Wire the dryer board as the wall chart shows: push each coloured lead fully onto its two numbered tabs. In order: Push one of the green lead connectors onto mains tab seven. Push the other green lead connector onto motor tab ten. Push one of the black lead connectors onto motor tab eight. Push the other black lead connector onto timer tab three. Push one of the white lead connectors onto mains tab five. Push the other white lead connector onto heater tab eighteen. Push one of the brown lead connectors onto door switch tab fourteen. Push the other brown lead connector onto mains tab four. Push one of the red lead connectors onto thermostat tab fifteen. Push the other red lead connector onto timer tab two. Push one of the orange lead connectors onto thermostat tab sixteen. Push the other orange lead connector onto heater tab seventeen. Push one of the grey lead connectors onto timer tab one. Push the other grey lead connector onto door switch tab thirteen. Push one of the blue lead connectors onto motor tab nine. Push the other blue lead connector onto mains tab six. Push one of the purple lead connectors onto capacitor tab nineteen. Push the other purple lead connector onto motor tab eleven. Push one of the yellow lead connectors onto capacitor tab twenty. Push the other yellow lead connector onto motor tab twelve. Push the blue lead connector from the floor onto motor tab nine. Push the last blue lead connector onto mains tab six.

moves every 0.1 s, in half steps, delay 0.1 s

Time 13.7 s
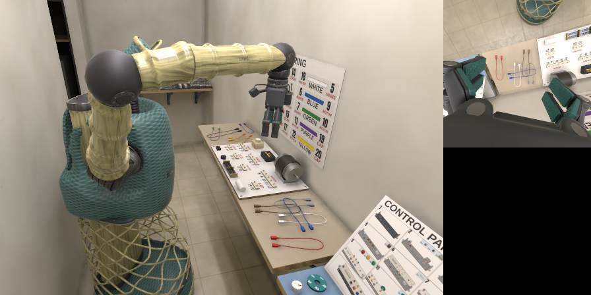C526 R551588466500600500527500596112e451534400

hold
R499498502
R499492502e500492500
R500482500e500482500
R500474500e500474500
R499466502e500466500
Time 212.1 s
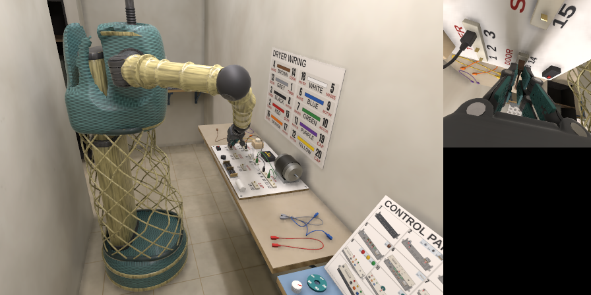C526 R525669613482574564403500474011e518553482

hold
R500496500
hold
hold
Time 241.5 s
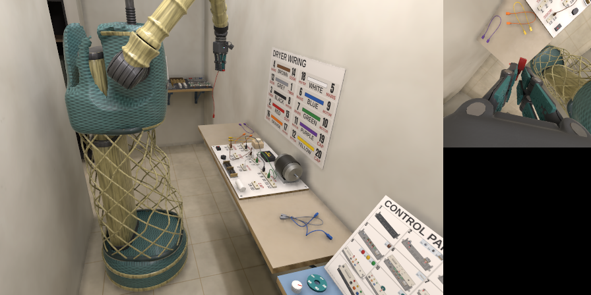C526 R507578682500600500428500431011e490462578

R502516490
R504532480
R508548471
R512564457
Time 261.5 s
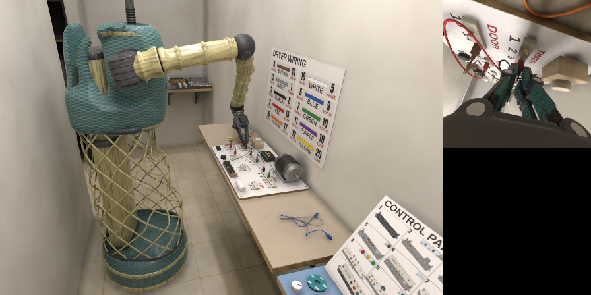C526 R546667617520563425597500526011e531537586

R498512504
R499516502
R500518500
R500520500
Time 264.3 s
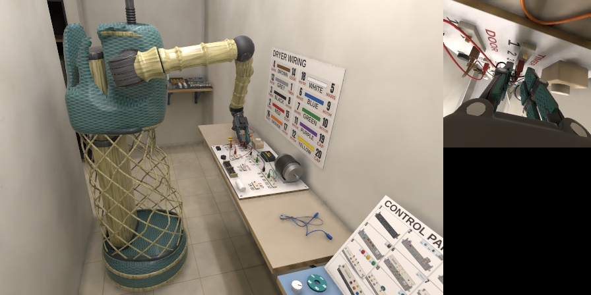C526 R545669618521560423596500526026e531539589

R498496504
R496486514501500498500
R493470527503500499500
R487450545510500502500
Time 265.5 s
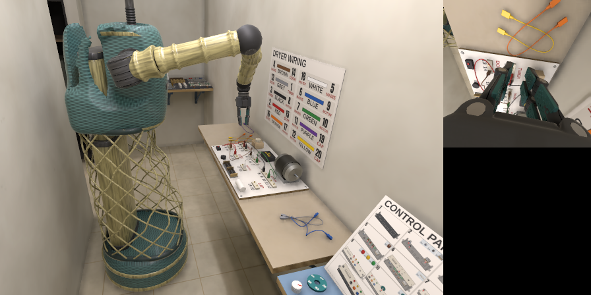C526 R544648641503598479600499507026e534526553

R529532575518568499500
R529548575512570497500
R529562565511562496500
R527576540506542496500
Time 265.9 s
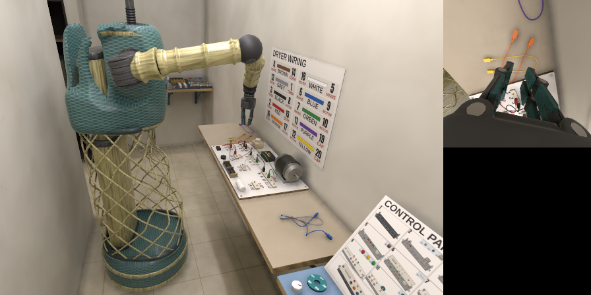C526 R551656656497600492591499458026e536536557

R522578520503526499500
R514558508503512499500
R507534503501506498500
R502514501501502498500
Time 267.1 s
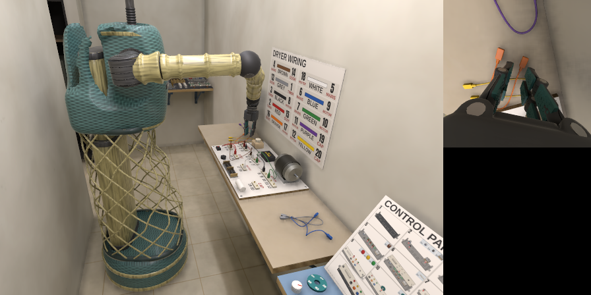C526 R556676662496599490591500459026e537553568

R500518500
R500512500500500500500
R499506502
R499506502500500500487
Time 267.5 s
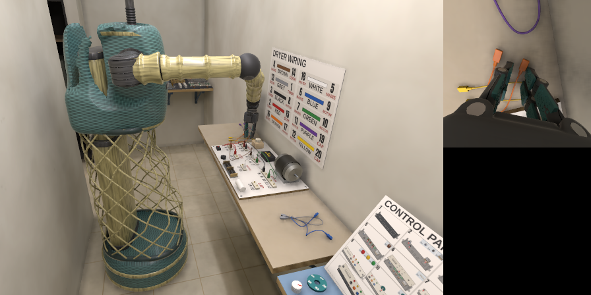C526 R557679662496599490591500459026e537556569

hold
hold
hold
R503504499498500499496
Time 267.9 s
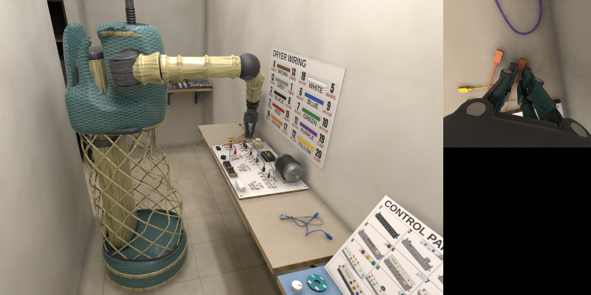C526 R556679662496599490591500460013e537556569

hold
hold
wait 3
R500500500500500500500
hold
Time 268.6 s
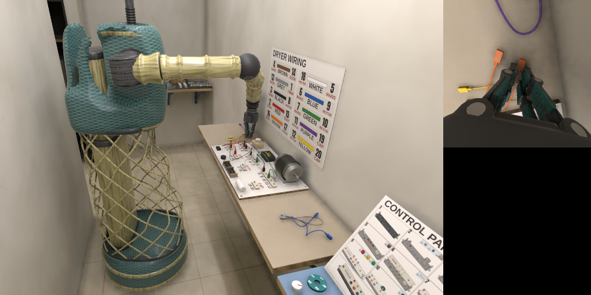C526 R556679662496599490592500460011e537556569

hold
hold
R500500500500500500508
hold
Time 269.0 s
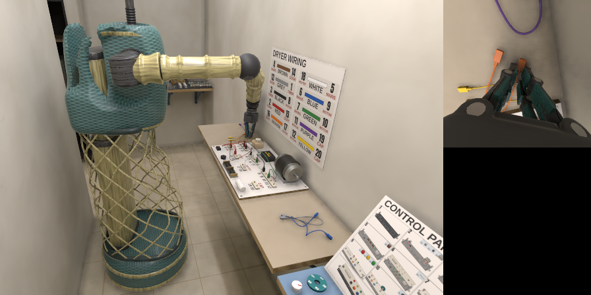C526 R556679662496599490592500460011e537556569

hold
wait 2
R500496500498502499500
R501494498
R498496495
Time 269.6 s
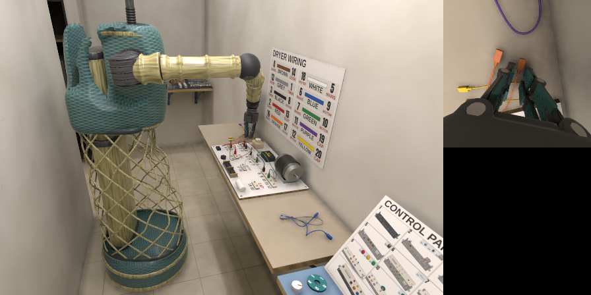C526 R556679662496599490591500460019e537555569

R496500494
R497506497
R500508500
hold
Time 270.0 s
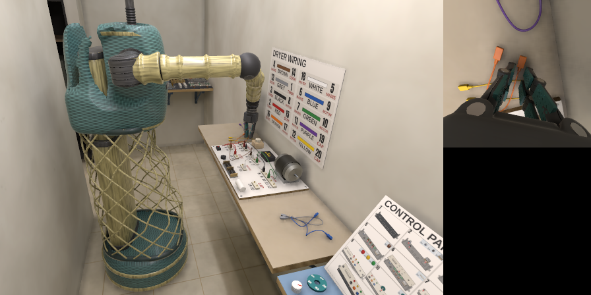C526 R556679661496599490591499459019e537555569

hold
R500504500500500500494
hold
hold
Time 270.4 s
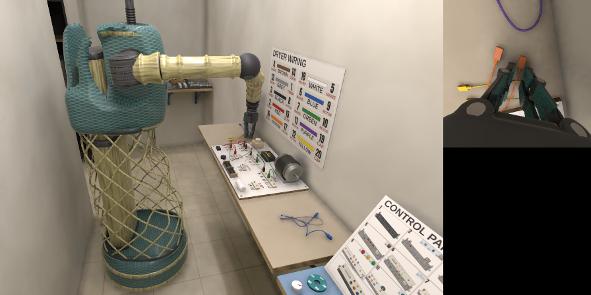C526 R556679661496599490591500459019e537555568

hold
R502504501500500500496
hold
hold
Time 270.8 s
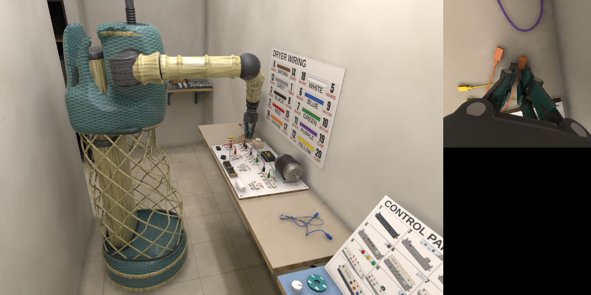C526 R556679661496599490591500460012e537556568

hold
R496496498501500498500
R490486498503500497500
R486462496509500495500
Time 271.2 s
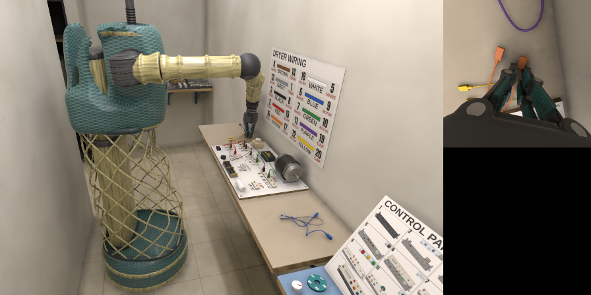C526 R555679661496600491591500460011e537555568

R485438494513500495500
R480416487511502496500
R474402480508502497500
R466394477
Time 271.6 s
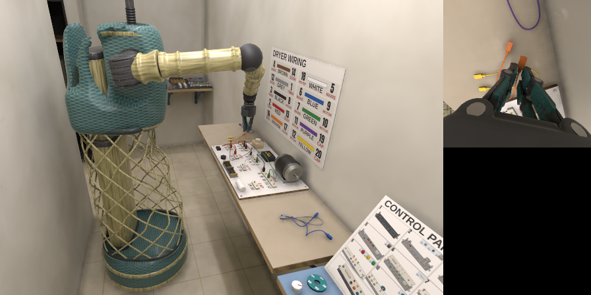C526 R552664659500600499591499459011e537545560

R462394471
R462392471
R461392470
R460394472499504502500
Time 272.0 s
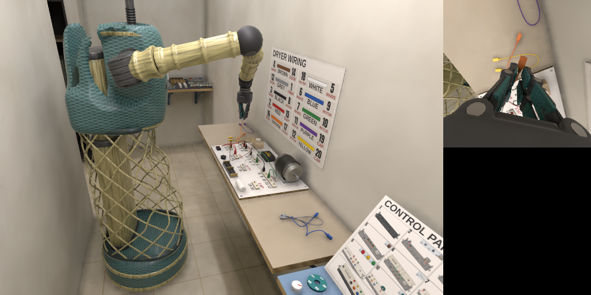C526 R544641653501600501591499459011e534527549

R462392473499512502500
R469388480499528502500
R478386486499546502500
R486384492499568502500
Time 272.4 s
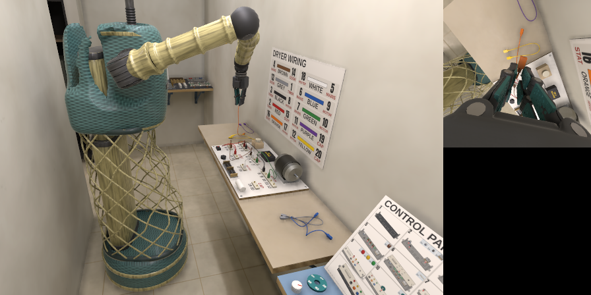C526 R536617648502600501584499446011e528511539

R494388498499586502500
R497402501499598502500
R499416502499606502500
R501430503499606502500
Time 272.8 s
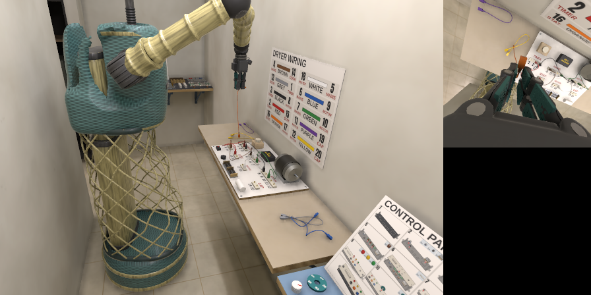C526 R535595647501600500533500405011e518492537

R502438501499604502500
R500444500500602500500
R500448500500598500500
R497456501500584500500
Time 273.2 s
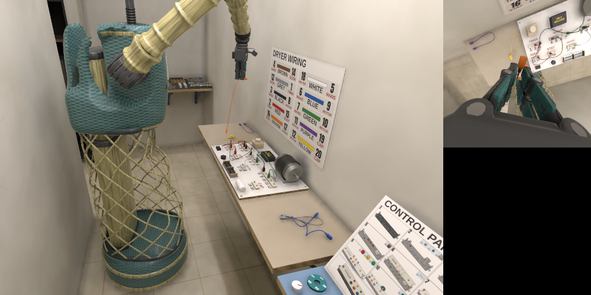C526 R535581647500600500457500410011e507476541

R499466502500568500500
R500478500500546500500
R500486500499528502500
R500494500500514500500
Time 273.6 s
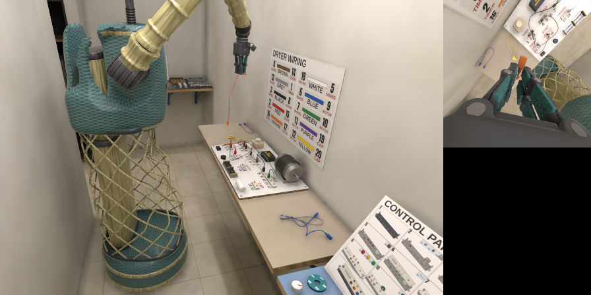C526 R535575647500600500422500438011e498466544

hold
R500500500
hold
hold
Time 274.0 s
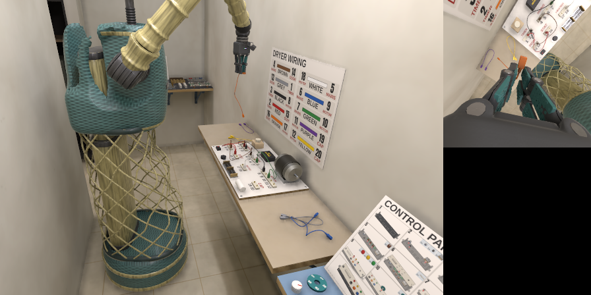C526 R535574647500600500419500441011e497465545

hold
hold
hold
hold
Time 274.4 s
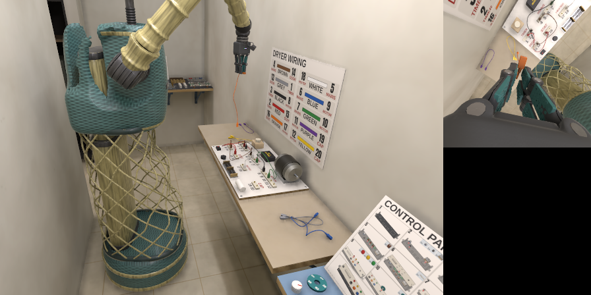C526 R535574647500600500420500441011e497465545

hold
hold
hold
hold
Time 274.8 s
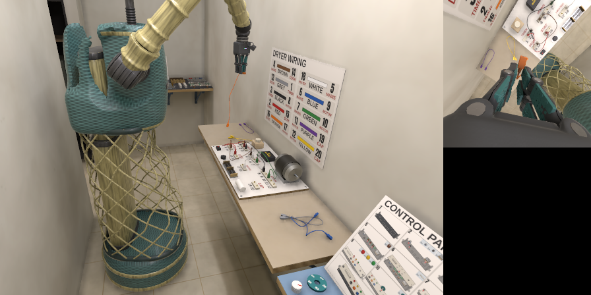C526 R535574647500600500420500441011e497465545

hold
hold
hold
hold
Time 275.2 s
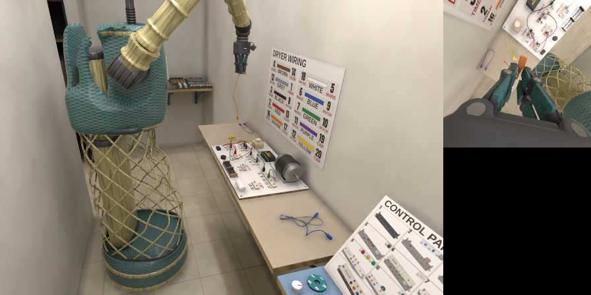C526 R535574647500600500420500441011e497465545

hold
hold
hold
hold
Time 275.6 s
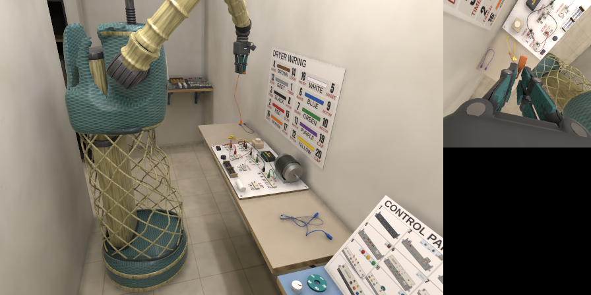C526 R535574647500600500420500441011e497465545

hold
hold
hold
hold
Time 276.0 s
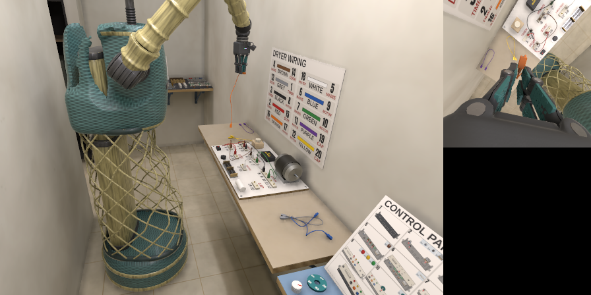C526 R535574647500600500420500441011e497465545

hold
hold
hold
hold
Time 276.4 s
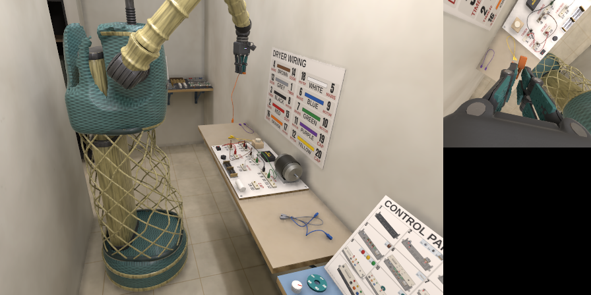C526 R535574647500600500420500441011e497465545

hold
hold
hold
hold
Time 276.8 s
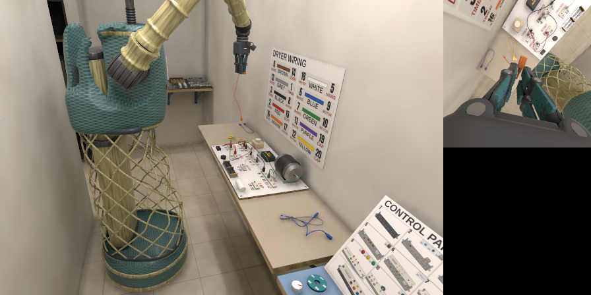C526 R535574647500600500420500441011e497465545

hold
hold
hold
hold
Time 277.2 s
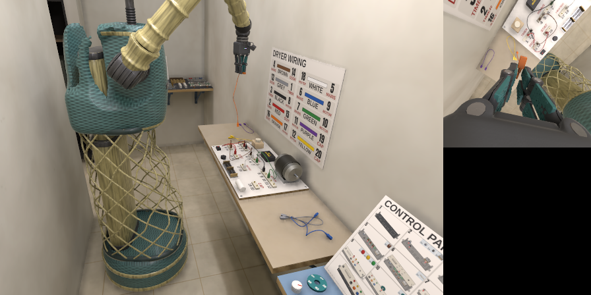C526 R535574647500600500420500441011e497465545

hold
hold
R494502504
R487504510500498500500
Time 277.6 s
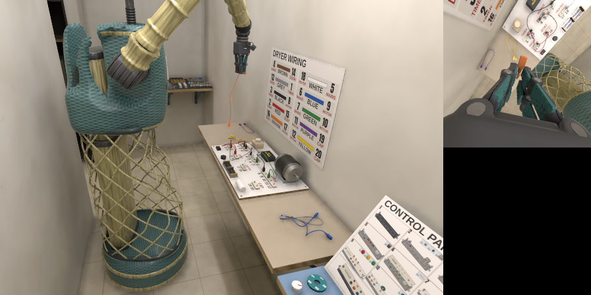C526 R535574647500600500420500441011e497465545

R478506517
R469508522500496500500
R461510529500494500500
R455510533500494500500
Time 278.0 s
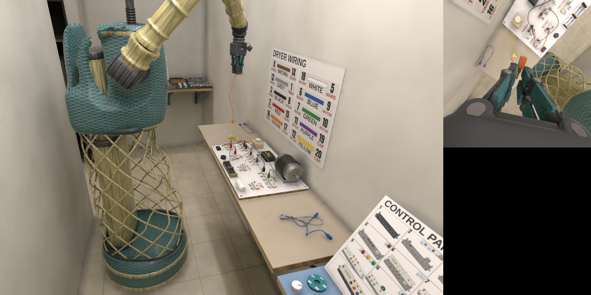C526 R530576651500600500421500439011e497465548

R453512534500494500500
R454512532500494500500
R454514532500492500500
R454512532500492500500
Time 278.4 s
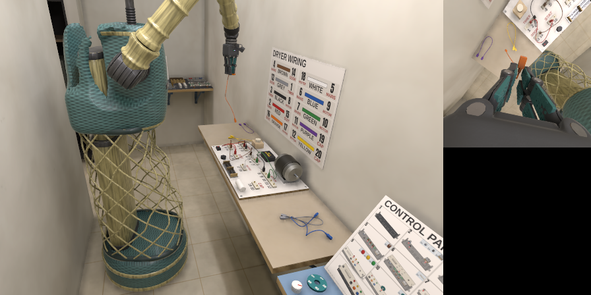C526 R520579658500600499424500435011e495464555

R454514532499494502500
R455512533501494503500
R459512530502494501500
R466510524500496500500
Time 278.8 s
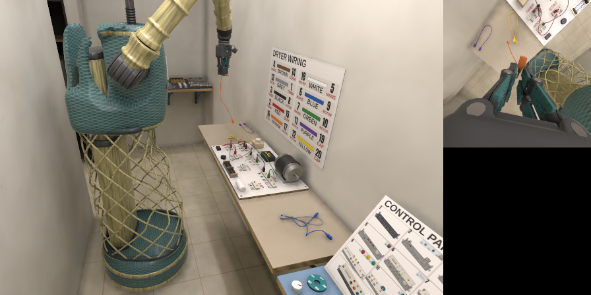C526 R510582665500600499428499431011e494463562

R475506518500498500500
R484504513502498501500
hold
hold
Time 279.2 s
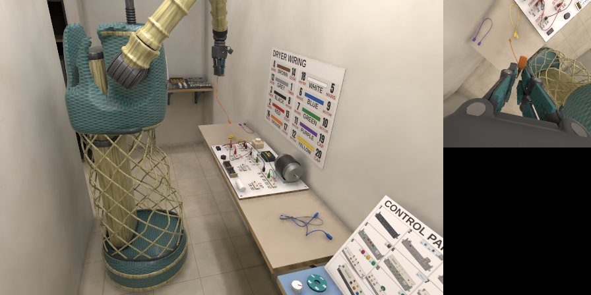C526 R505583669500600500429500430011e493463566

hold
hold
hold
hold
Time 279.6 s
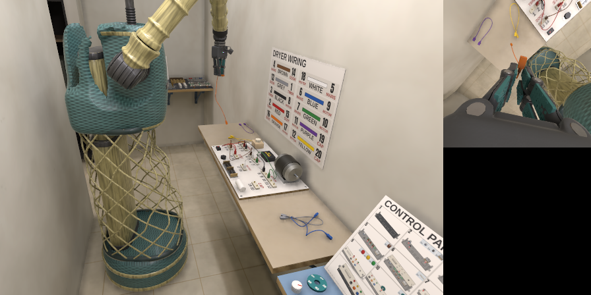C526 R505583668500600500429500430011e493463566

hold
R502508496
R502518490
R507532479
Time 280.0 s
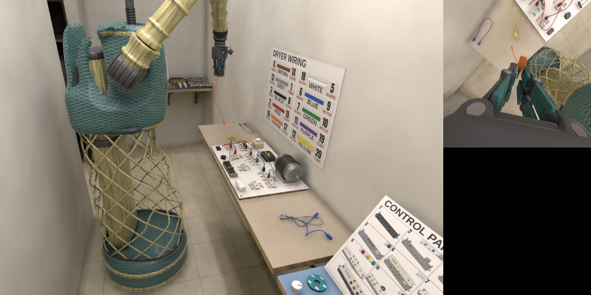C526 R506584668500600500429500430011e494463566

R510548467
R515564454
R521576441502504501500
R524578428505508504500
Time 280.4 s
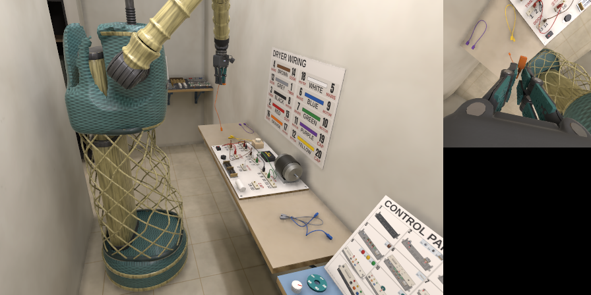C526 R508596660499600500429500430011e497466564

R527574418506510507500
R529572412508512508500
R530570410510512507500
R528570414512514507500
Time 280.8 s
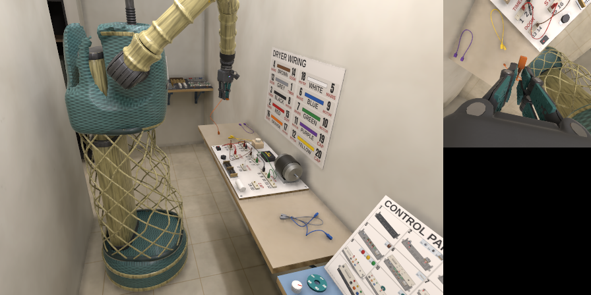C526 R514613642494600506423499436011e504472553

R527570416515516511500e533548412
R527566422522516516500e535562393
R524560428529518519500e535584363
R524556434531520520500e531606346
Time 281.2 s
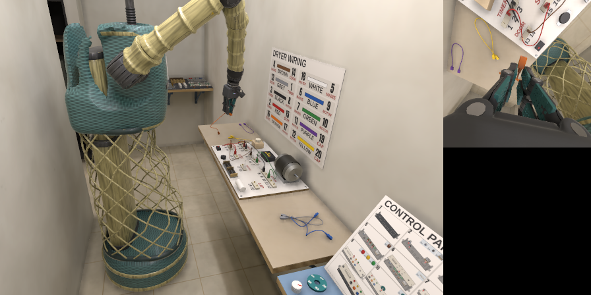C526 R520628624486597521416500445011e512483533

R522552440532518518500e518620340
R519548445532518516500e502628342
R518546449532518516500e488638345
R518548447533518514500
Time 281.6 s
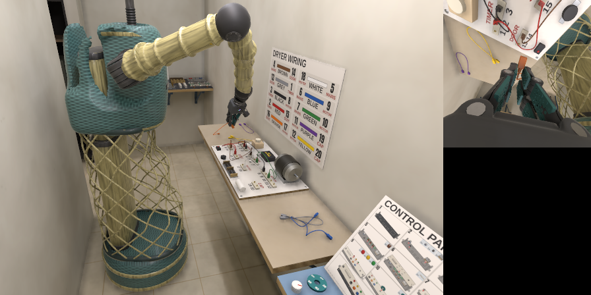C526 R524639611478586546409500458011e516509499

R519550445534518512500
R522554444532516512500
R520562443528514510500
R518566447523512508500
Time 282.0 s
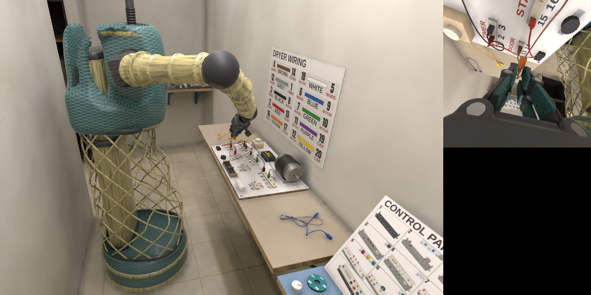C526 R529650599478571567405499469011e507541469

R514562458512508503500
R509550469
R505534483
R501518492
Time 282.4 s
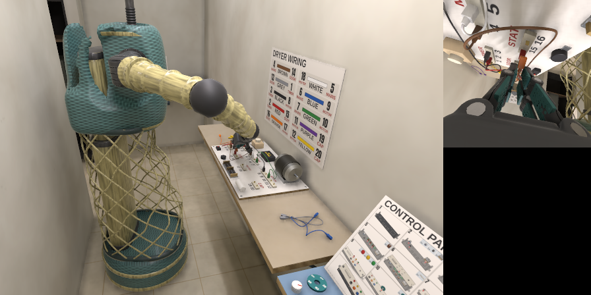C526 R532663590480565573404500473011e499560457

hold
hold
hold
hold
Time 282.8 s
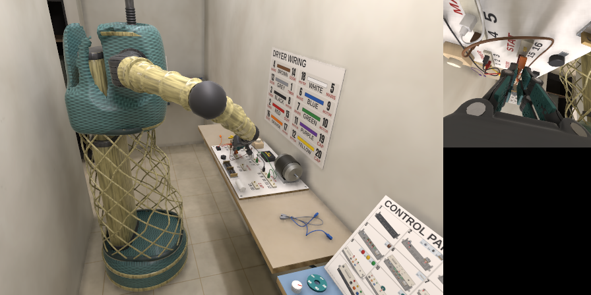C526 R532664589480565573404500474011e498561457

hold
hold
R501500503
hold
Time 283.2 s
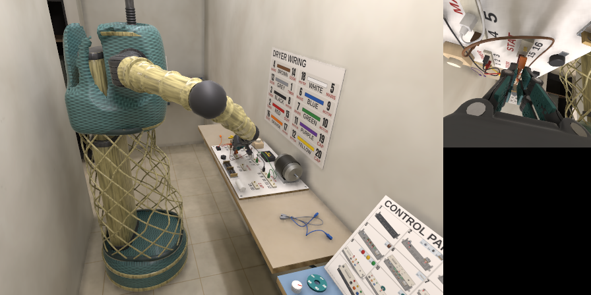C526 R532664589480565573404500474011e498561457

R499500502
hold
hold
hold
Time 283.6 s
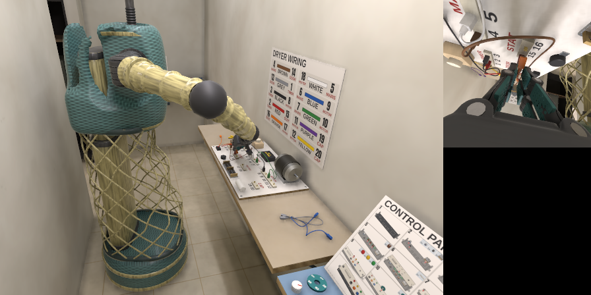C526 R532664590480565573404500473011e498561457

hold
R499510502502500501500
R498518504
R500516500
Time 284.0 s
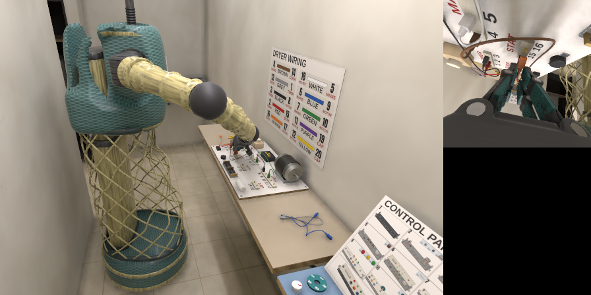C526 R532666590479564574404500473011e498562457

R501508498
R500504496
R501504494
R501502492
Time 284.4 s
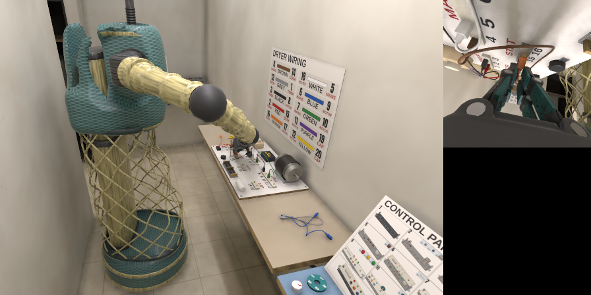C526 R532667590479564574404500473011e498564457

R503500488
R504500486
R504500486
R503500488
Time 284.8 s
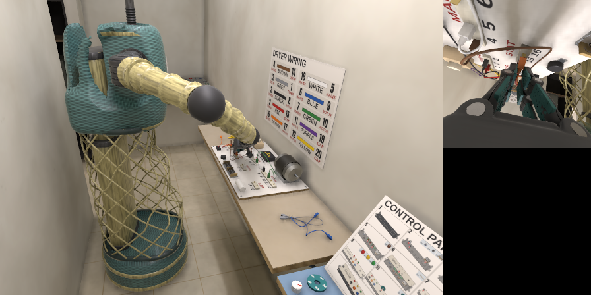C526 R532667588479564574404500473012e497564456

R502502490
R502502490
R502502490498500499500
hold
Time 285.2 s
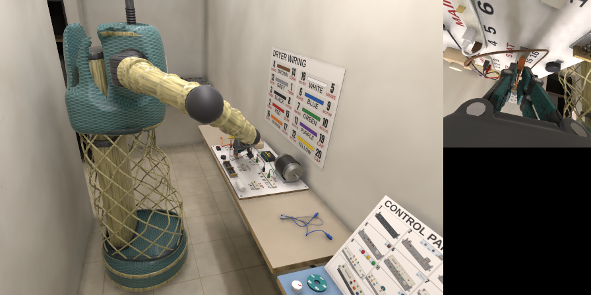C526 R533667586480564574404500473012e496564455

hold
hold
hold
R501502498498500499494
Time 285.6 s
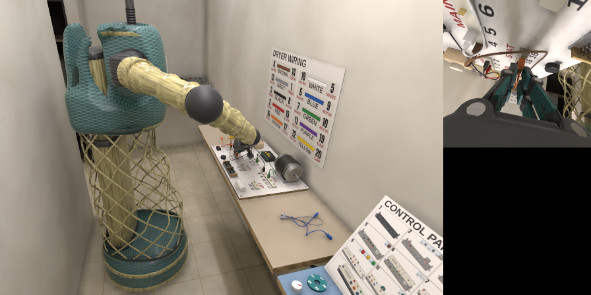C526 R533667586480564574404500473011e496564455

R501502498498500499494
R501502498499500502494
hold
R501504498
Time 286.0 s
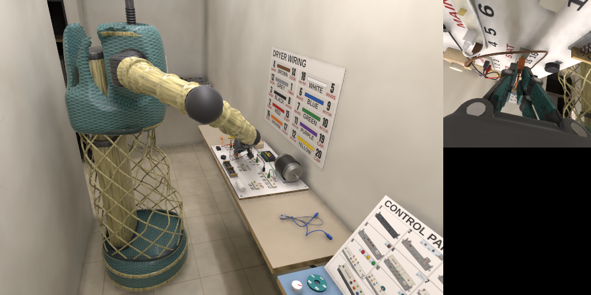C526 R533667586479564574404500473011e496564455

R498510499
R500514500
R499518502
R499520502
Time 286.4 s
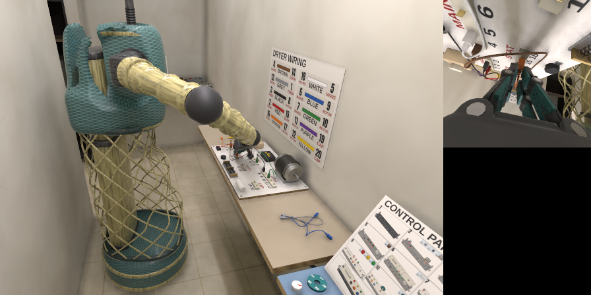C526 R533667586479564574404500473011e496565455

R499520502
R497522503498500499500
R497526503
R502502501500500500500
